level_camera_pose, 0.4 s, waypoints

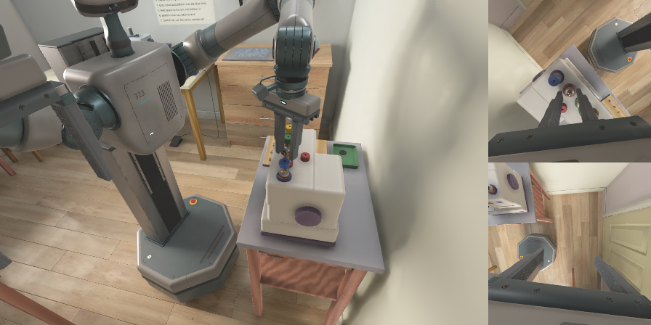R -249 222 187, 0 100 0, -44 0 -90, 128. L 85 402 494, 0 100 0, -69 0 72, 34. Base. Camera 693, -5 66 75, 100 7 0
R438555297500600500456500410128 L521600374500600500431500572034 B500500500

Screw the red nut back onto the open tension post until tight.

L525591374500600500431500572031
